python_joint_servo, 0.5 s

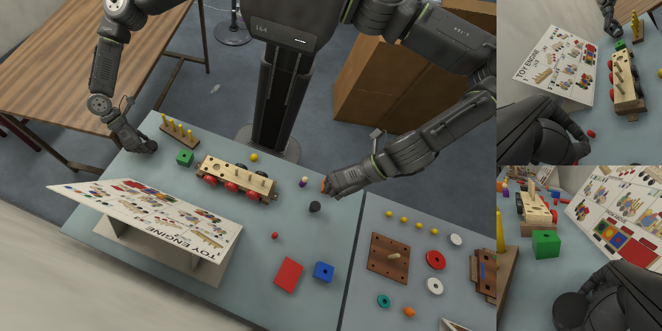R joints 47 60 -80 66 136 -52 -64, 454 -332 16, -31 31 -90, 71 71 0, 25, tips 13 12 104, 12 63 105, 6 37 58, -8 33 52, -17 33 47. L joints 85 79 -97 115 99 -44 -26, 452 270 207, 0 -1 -100, -57 82 0, 0, tips 13 -37 103, 14 -46 106, 6 -37 57, -9 -35 51, -18 -34 46. Torso joints 796. Base. Camera 776 129 801, -44 -12 -89, -37 93 6
right.servo_j([0.816, 1.043, -1.394, 1.143, 2.381, -0.913, -1.112])
right.gripper.move(0.025)
right.move_thumb(0.013, 0.012, 0.104)
right.move_index(0.012, 0.063, 0.105)
right.move_middle(0.006, 0.037, 0.058)
right.move_ring(-0.008, 0.033, 0.052)
right.move_little(-0.017, 0.033, 0.047)
left.servo_j([1.475, 1.373, -1.700, 2.003, 1.734, -0.768, -0.455])
left.gripper.move(0.000)
left.move_thumb(0.013, -0.037, 0.103)
left.move_index(0.014, -0.046, 0.106)
left.move_middle(0.006, -0.037, 0.057)
left.move_ring(-0.009, -0.035, 0.051)
left.move_little(-0.018, -0.034, 0.046)
torso.move(0.796)
base.move(0.000, 0.000, 0.000)

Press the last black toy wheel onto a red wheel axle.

right.servo_j([0.978, 1.245, -1.499, 1.595, 2.155, -0.703, -0.973])
right.gripper.move(0.011)
right.move_thumb(0.013, 0.023, 0.103)
right.move_index(0.014, 0.053, 0.104)
right.move_middle(0.006, 0.037, 0.054)
right.move_ring(-0.008, 0.033, 0.050)
right.move_little(-0.017, 0.033, 0.044)
left.gripper.move(0.001)
left.move_thumb(0.013, -0.040, 0.102)
left.move_index(0.015, -0.042, 0.104)
left.move_middle(0.006, -0.037, 0.056)
left.move_ring(-0.009, -0.035, 0.050)
left.move_little(-0.017, -0.034, 0.046)
